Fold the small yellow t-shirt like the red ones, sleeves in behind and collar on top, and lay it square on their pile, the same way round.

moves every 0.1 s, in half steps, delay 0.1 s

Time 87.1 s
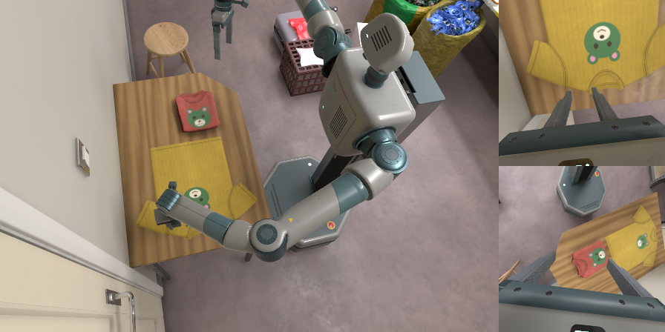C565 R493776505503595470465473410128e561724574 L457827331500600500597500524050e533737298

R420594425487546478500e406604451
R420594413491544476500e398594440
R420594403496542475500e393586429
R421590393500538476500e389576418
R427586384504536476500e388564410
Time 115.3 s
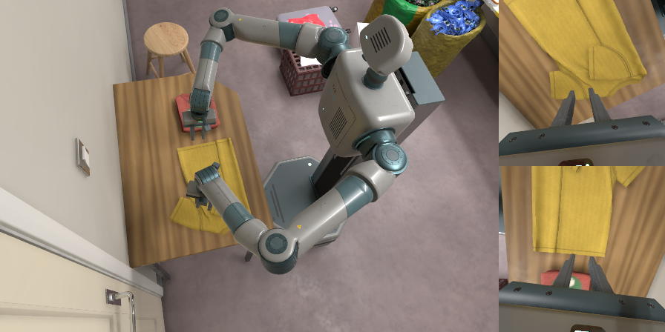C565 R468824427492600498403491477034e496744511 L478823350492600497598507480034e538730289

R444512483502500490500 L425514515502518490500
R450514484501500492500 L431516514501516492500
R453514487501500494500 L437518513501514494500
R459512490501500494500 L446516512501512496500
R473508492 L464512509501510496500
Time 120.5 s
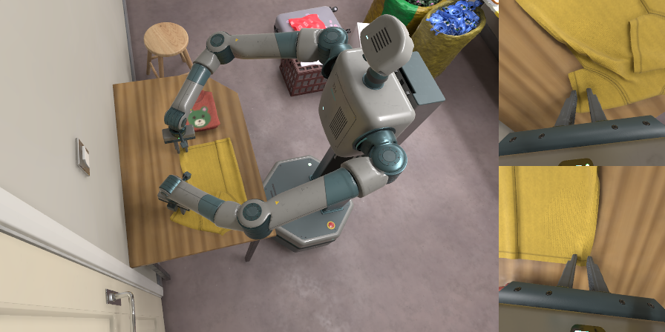C565 R451849424500600500403500477025e494757493 L454849353500600500594500465025e525750317

R502504500500500500497 L504506499500500500496
L504504499
hold
hold
R502504500500500500494 L502506498500500500495
hold
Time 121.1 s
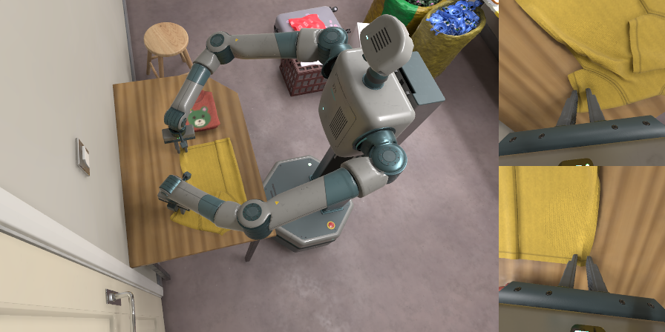C565 R451849424500600500403500477022e493757493 L454849353499600500594501465021e525750317

hold
L504504499
R504504501500500500496 L504504499500500500496
hold
L504506499
hold
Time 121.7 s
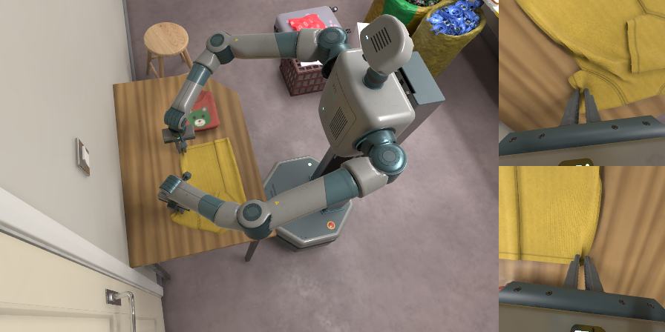C565 R451849424500600500403500477012e494757493 L454849353499600500594501465013e525750317

R502504500500500500496 L504506499500500500496
L504504499
hold
L502506498
R504506501500500500497 L502506498500500498497
hold
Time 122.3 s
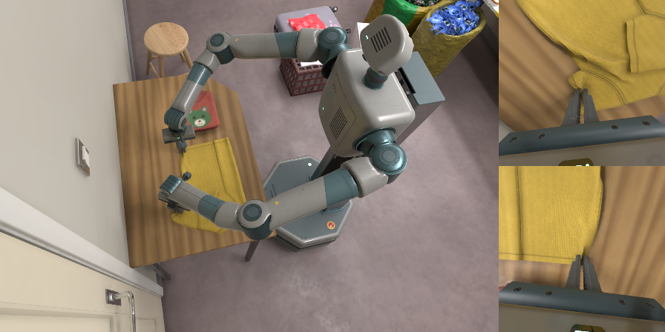C565 R451849424500600500403500477007e494757493 L454849353499600500594501465008e525750316

R502504500500500500504 L504504499500500500503
R500498500 L502498500500500500500
hold
hold
hold
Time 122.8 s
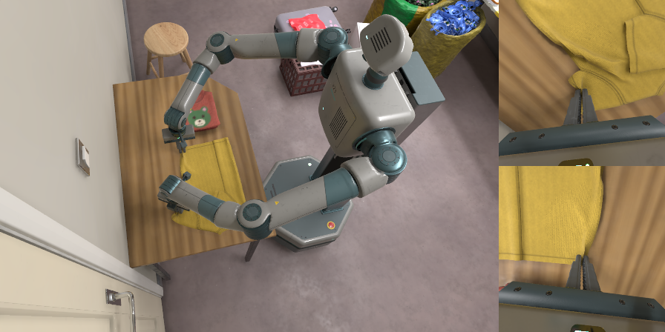C565 R451849424500600500403500477006e494757493 L454849353500600500594501465005e525750317

hold
R504500501500500500495 L502500498500500500495
hold
L502502498
R502502498
hold
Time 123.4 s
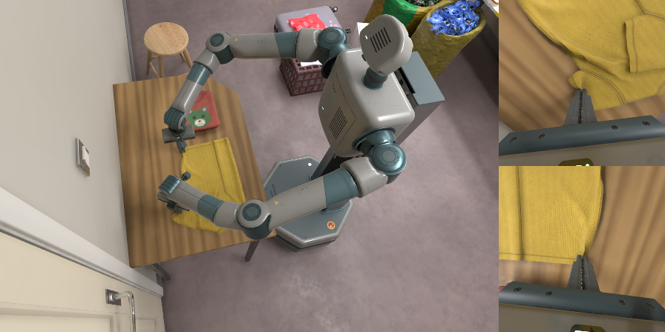C565 R451849424500600500403500477003e494756494 L454849353500600500594500465004e525750317

L502504500
hold
R502504500
hold
L502502498
R502502498
hold
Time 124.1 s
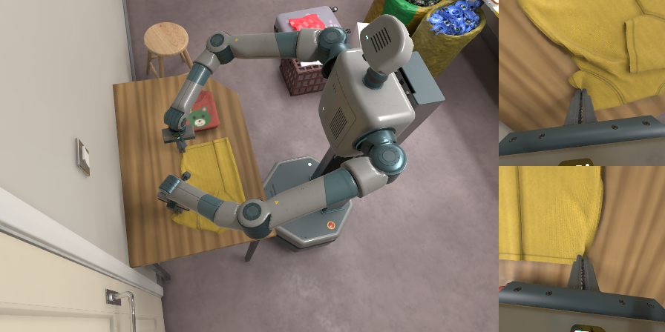C565 R451849424500600500403500477003e494757493 L454849353500600500594500465004e525750317

L502504498
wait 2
R502500500 L500496498500498500500
R502496500 L498486500500496500500
R502492500 L496476499500494500500
R504488501 L494468499500494500500
R506484499 L496460499500492500500
R506480499500500502500 L498456500500490500500
